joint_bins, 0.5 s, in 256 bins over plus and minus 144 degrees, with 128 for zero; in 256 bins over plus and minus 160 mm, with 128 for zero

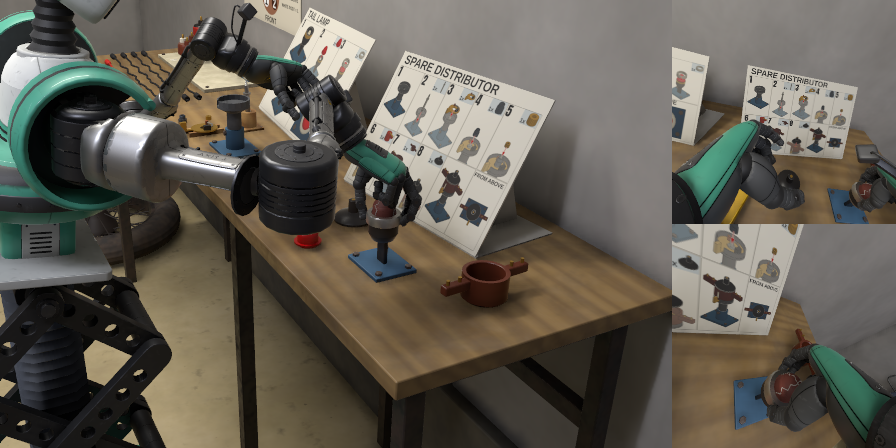R joints 92 53 -84 117 51 -99 97, 509 -211 96, 0 -1 -100, 79 -61 0, 51, tips 16 15 124, 24 80 125, 6 81 125, -10 41 57, -22 41 52. L joints 48 30 -32 133 31 -88 93, 487 22 217, 25 -71 -66, -94 -33 0, 49, tips 15 -3 125, 15 -91 125, 6 -43 74, -10 -40 66, -22 -39 60. Torso joints 235. Base. Camera -123 -1239 646, 42 80 -43, 89 -46 1

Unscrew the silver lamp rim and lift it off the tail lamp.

128 138 128 131 133 150 98 95 127 128 128 128 128 128 128 128 128 128 129 127 127 129 127 128 128 128 128 128 128 128 128 128 128 128 128 128 128 128 128 128 128 128 128 128 128 128 128 128 128 128
